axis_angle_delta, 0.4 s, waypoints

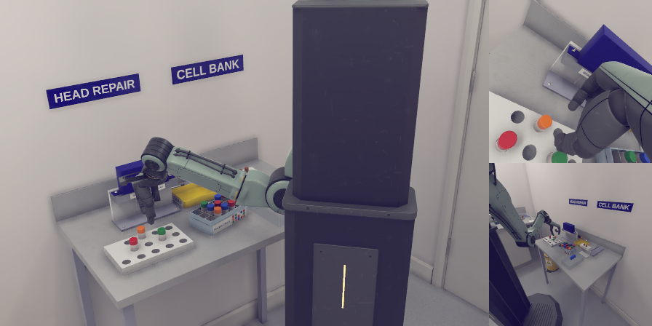R 133 585 95, 1 0 -100, 77 64 1, 28, tips 19 24 148, 19 89 150, 8 53 90, -13 49 79. Base. Camera -1081 -27 821, 89 23 -40, 23 -97 -4

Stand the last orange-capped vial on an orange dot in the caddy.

position: -1.8 1.7 -1.4; rotation: 0.05 0.10 0.99 4.5; gripper: 2.7; thumb: 0.1 0.0 0.0; index: 0.0 0.0 0.0; middle: 0.0 0.0 0.0; ring: -0.1 0.0 0.0
base: 0.0 0.0 0.0
